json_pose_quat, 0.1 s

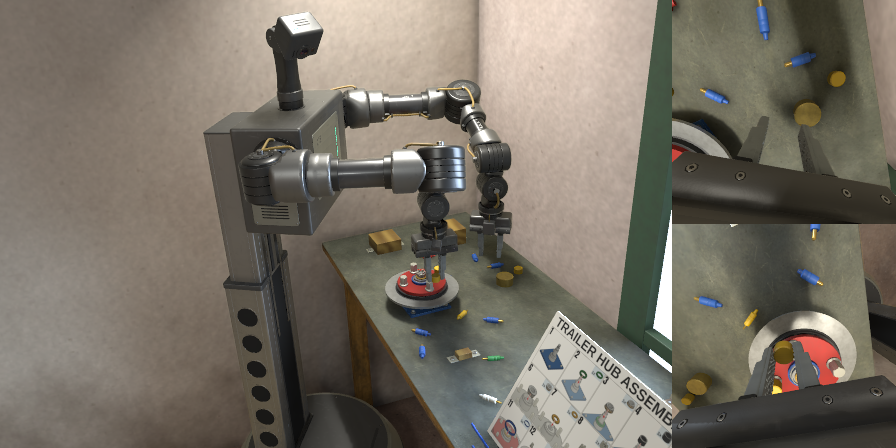R 397 -3 123, 1 0 -100, -90 -43 0, 24. L 528 189 98, 0 0 -100, 100 -7 -1, 39. Base. Camera 607 -1437 971, -28 86 -43, 96 27 -9
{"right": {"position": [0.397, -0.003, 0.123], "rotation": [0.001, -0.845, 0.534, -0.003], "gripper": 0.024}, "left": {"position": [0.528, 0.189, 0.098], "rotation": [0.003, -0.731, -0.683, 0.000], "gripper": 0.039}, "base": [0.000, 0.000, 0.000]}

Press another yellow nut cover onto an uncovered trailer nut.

{"right": {"position": [0.381, 0.007, 0.118], "rotation": [-0.001, -0.845, 0.534, 0.000], "gripper": 0.017}, "left": {"position": [0.574, 0.225, 0.078], "rotation": [0.002, -0.728, -0.686, 0.000]}}
